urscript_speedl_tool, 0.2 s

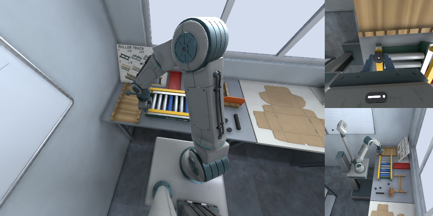R -110 622 380, 0 100 0, 10 0 99, 30. Base. Camera 731, 0 85 52, 100 0 0

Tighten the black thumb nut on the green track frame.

speedl(in_tool([0.000, 0.000, 0.000, -0.01, 0.00, 1.99]), a=5)
rq_move(254)
set_base([0.000, 0.000, 0.00])
